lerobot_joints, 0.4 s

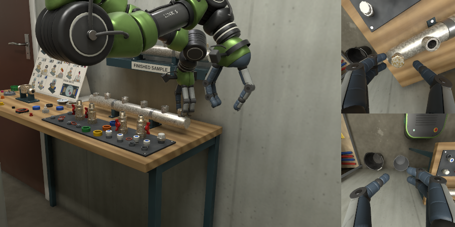R joints 9 -12 120 -39 -95 -111, 383 -337 193, -1 1 -100, -8 100 1, 37, tips 0 -28 146, 12 27 147, -12 27 147. L joints -37 39 31 -41 -77 -75, 585 -69 83, -1 0 -100, 55 84 0, 57, tips 0 41 146, 12 -33 147, -12 -33 146. Torso joints 790. Base. Camera -299 -687 375, 77 58 -28, 61 -79 3
{"right_j1.pos": 8.5, "right_j2.pos": -12.2, "right_j3.pos": 119.9, "right_j4.pos": -38.8, "right_j5.pos": -95.5, "right_j6.pos": -111.5, "right_grip.pos": 29, "right_thumb_x.pos": 0.0, "right_thumb_y.pos": -27.6, "right_thumb_z.pos": 145.6, "right_index_x.pos": 11.5, "right_index_y.pos": 26.6, "right_index_z.pos": 146.6, "right_middle_x.pos": -11.5, "right_middle_y.pos": 26.6, "right_middle_z.pos": 146.6, "left_j1.pos": -36.9, "left_j2.pos": 39.3, "left_j3.pos": 31.2, "left_j4.pos": -41.1, "left_j5.pos": -77.5, "left_j6.pos": -74.6, "left_grip.pos": 45, "left_thumb_x.pos": 0.0, "left_thumb_y.pos": 41.2, "left_thumb_z.pos": 146.1, "left_index_x.pos": 11.5, "left_index_y.pos": -32.8, "left_index_z.pos": 146.6, "left_middle_x.pos": -11.5, "left_middle_y.pos": -32.7, "left_middle_z.pos": 146.3, "t1.pos": 789.6, "forward.pos": 0.0, "left.pos": 0.0, "turn_left.pos": 0.0}

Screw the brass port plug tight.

{"right_j1.pos": 8.6, "right_j2.pos": -12.2, "right_j3.pos": 119.8, "right_j4.pos": -38.7, "right_j5.pos": -95.4, "right_j6.pos": -111.5, "right_grip.pos": 29, "right_thumb_x.pos": 0.0, "right_thumb_y.pos": -27.9, "right_thumb_z.pos": 145.6, "right_index_x.pos": 11.5, "right_index_y.pos": 26.2, "right_index_z.pos": 147.0, "right_middle_x.pos": -11.5, "right_middle_y.pos": 26.2, "right_middle_z.pos": 147.0, "left_j1.pos": -36.8, "left_j2.pos": 39.5, "left_j3.pos": 30.7, "left_j4.pos": -41.1, "left_j5.pos": -77.3, "left_j6.pos": -74.4, "left_grip.pos": 40, "left_thumb_x.pos": 0.0, "left_thumb_y.pos": 34.6, "left_thumb_z.pos": 145.1, "left_index_x.pos": 11.5, "left_index_y.pos": -32.9, "left_index_z.pos": 146.5, "left_middle_x.pos": -11.5, "left_middle_y.pos": -33.0, "left_middle_z.pos": 146.3, "t1.pos": 789.8, "forward.pos": -1.3, "left.pos": 0.5, "turn_left.pos": 0.1}
